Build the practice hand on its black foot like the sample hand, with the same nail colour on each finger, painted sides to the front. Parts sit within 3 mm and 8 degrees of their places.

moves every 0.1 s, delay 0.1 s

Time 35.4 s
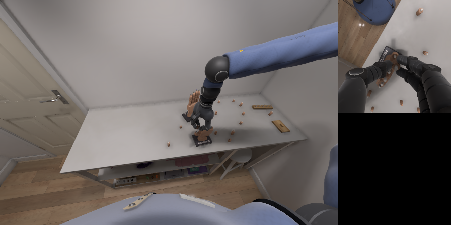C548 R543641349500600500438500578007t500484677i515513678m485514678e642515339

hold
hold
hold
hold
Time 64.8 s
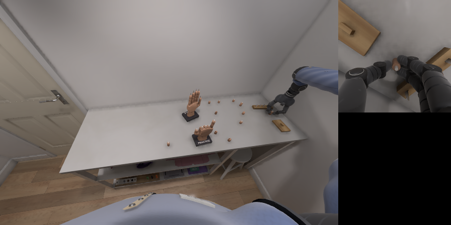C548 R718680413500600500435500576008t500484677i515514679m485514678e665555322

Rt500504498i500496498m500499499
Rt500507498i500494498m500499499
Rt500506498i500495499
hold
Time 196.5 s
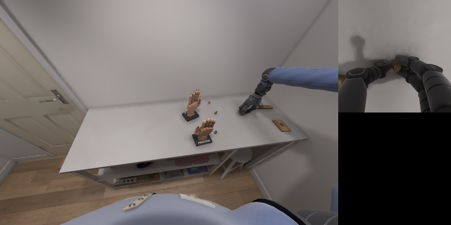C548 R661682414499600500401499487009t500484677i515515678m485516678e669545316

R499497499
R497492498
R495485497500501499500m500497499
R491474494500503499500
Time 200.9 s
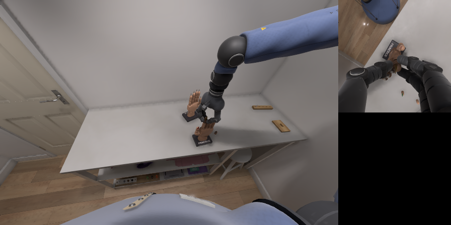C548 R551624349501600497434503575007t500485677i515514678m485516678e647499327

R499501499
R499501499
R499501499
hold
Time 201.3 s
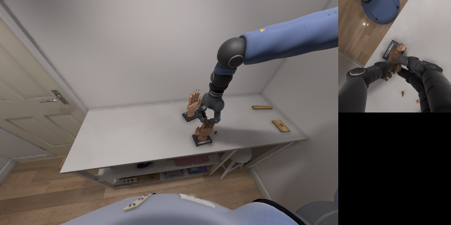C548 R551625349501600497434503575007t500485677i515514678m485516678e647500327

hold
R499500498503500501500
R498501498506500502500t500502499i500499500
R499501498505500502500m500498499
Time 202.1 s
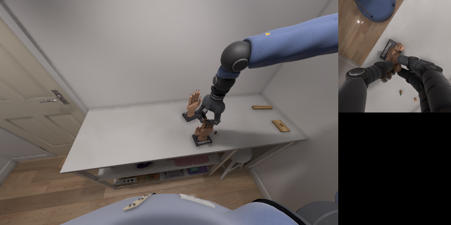C548 R551626350499600503434496575008t500485676i515515678m485516678e650501326

Rt500499500i500501500m500501500
Rt500498500i500503500m500502500
Rt500497500i500504500m500504500
Rt500496500i500505500m500505500
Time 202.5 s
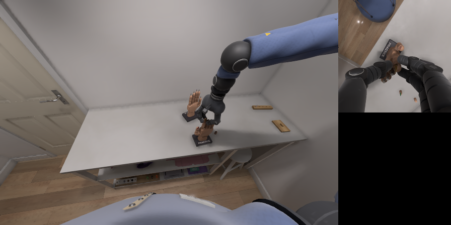C548 R551627349499600503434497575011t500483677i515516678m485518678e650501326

Rt500496500m500503500
Rt500497500m500501500
Rt500498500m500499500
hold
hold
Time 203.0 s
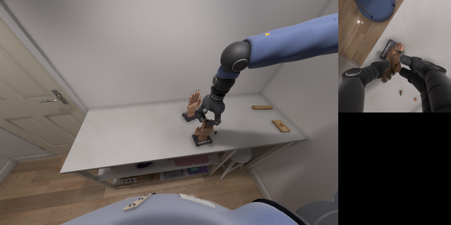C548 R551627349499600503434497575020t500479677i515521678m485521678e650501326

R499499499500493500500
R499499499500488500500t500504500i500496500m500496500
R499499499500491500500t500505500i500495500
R499498499t500505500i500495500m500495500
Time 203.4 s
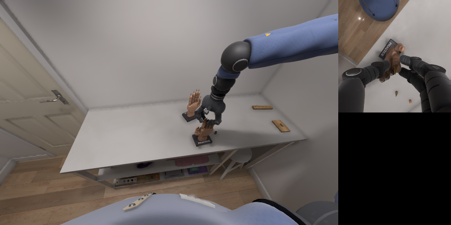C548 R551627349498600503426497567014t500481677i515518678m485518678e650502325

Rt500505500i500495500m500495500
Rt500505500i500495500m500495500
Rt500499500i500495500m500501500
Rt500503499i500498499m500498499
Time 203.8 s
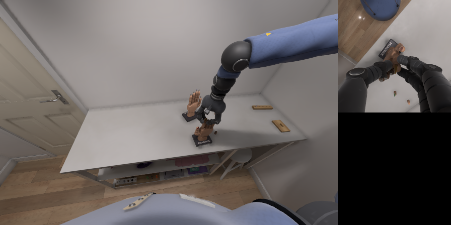C548 R551627349498600503425497567008t500484677i515514679m485515679e650502325

Ri500499499
Ri500500499
hold
hold
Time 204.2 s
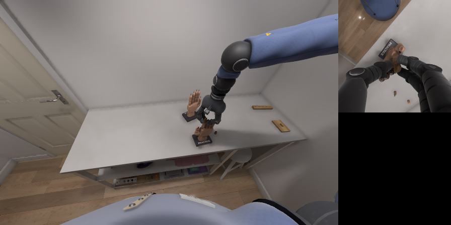C548 R551627349498600503426497567008t500484677i515515678m485516678e650502325

hold
R499499499500502499500
R499499499500505499500t500502499e500499500
R498498499500506500500t500501499
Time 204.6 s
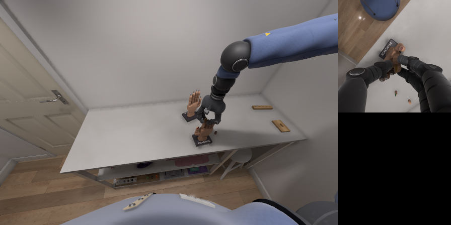C548 R551627349499600503428497569008t500484677i515515678m485516678e650501326

R498498499500505500500
R499500498500503500500
Ri500499500m500499500
Rt500501500i500499500
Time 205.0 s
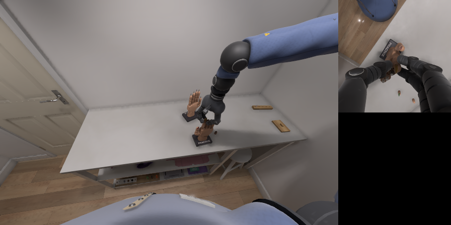C548 R551627349499600503432497573009t500484677i515515678m485516678e650501326

Rt500499500i500501500m500501500
Rt500498500i500502500m500502500
Rt500496500i500504500m500504500
Rt500495500i500505500m500505500
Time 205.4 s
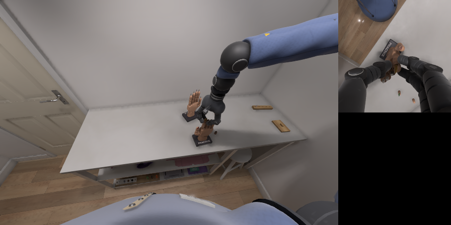C548 R551627349499600503432497573012t500482677i515516678m485517679e650501326

Rm500503500
hold
hold
hold
R496492500500503500500t500493500i500508500m500507500
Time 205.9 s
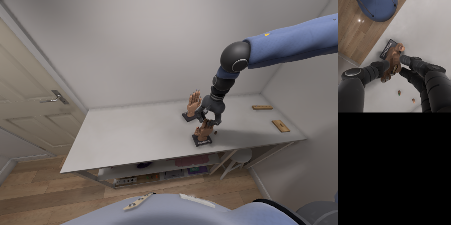C548 R551627349499600503432497573020t500478677i515520678m485521679e650501326

R494484502499506500500t500490500i500510500m500510500
R491476503498509499500
R490473504498512499500e491484498
R492482503499509499500e495488498
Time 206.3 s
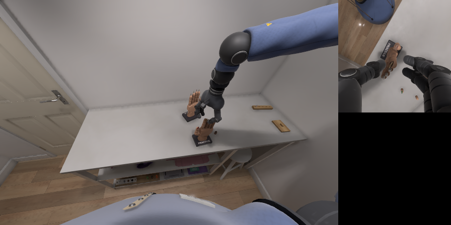C548 R548618351500600501442499582039t500468677i515530678m485530679e646495325

R496492500
hold
hold
hold
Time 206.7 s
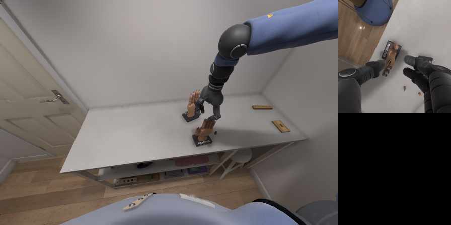C548 R548616351500600500444500583040t500468677i515530678m485531679e646494325

hold
hold
hold
R499502499
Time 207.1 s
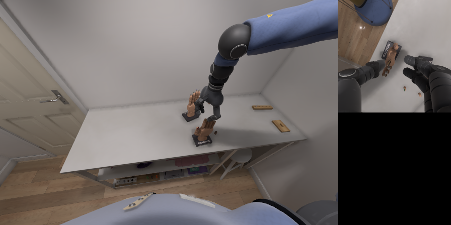C548 R547616351500600500444500583040t500468677i515530678m485531679e646494325

R499505499
R499505499
R499505499
R499503499
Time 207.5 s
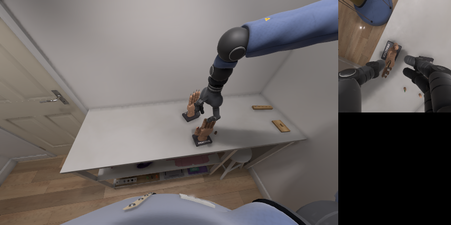C548 R548619351500600500444500583040t500468677i515530678m485531679e646496327

R499500500
R498499501
R498499501
R498499501
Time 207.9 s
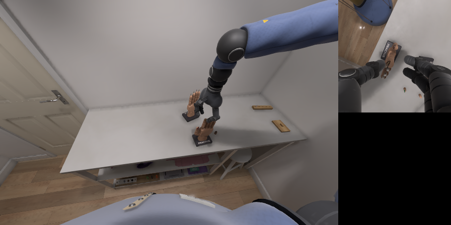C548 R547619352500600500444500583040t500468677i515530678m485531679e645496327

R498498501
hold
R499499500
R499499500
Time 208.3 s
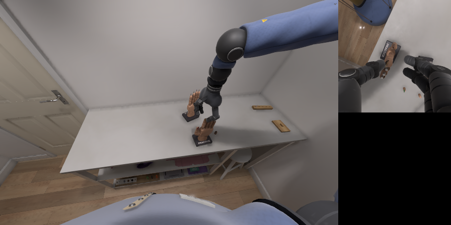C548 R547619353500600500444500583040t500468677i515530678m485531679e645496327

hold
R499499497
R499499496
R499498496
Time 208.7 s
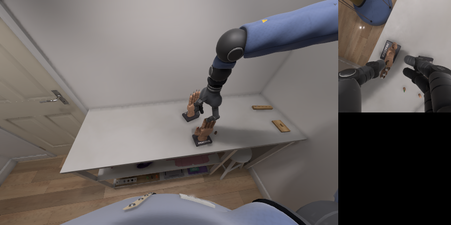C548 R547619352500600500444500583040t500468677i515530678m485531679e645496327

R499498498
hold
hold
R499491501
R501480503t500505500i500495500m500494500e505491489
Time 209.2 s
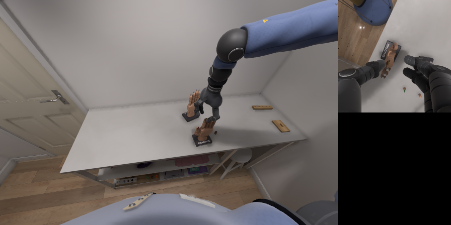C548 R548619352500600500444500583040t500468677i515530678m485531679e646496326

R504467509t500506500i500494500e507485483
R507457515t500506500i500494500m500494500e508482480
R511454524499499500500t500502500i500499500m500498500e507483481
R514460531t500503499i500498499m500497499e504485485
